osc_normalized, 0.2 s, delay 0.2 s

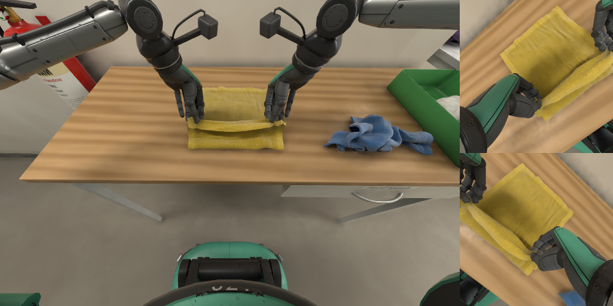R 483 -115 891, -48 10 -87, 87 17 -46, 0, tips 18 45 122, 22 59 125, 4 56 125, -13 52 122, -27 55 109. L 488 89 886, -50 -9 -86, -86 16 48, 0, tips 15 -44 123, 21 -58 126, 3 -56 125, -12 -50 122, -28 -52 109. Base. Head 0 43. Camera 183 0 1182, 55 0 -84, 0 -100 0

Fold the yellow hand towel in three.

[0.066, 0.000, -0.068, -0.012, 0.074, 0.000, 1.00, 0.000, 0.000, 0.000, 0.000, 0.000, 0.000, 0.000, 0.000, 0.000, 0.000, 0.000, 0.000, 0.000, 0.000, 0.000, 0.071, -0.001, -0.070, 0.011, 0.074, 0.014, 1.00, 0.000, 0.000, 0.000, 0.000, 0.000, 0.000, 0.000, 0.000, 0.000, 0.000, 0.000, 0.000, 0.000, 0.000, 0.000, 0.000, 0.000, 0.000, 0.000, 0.000]
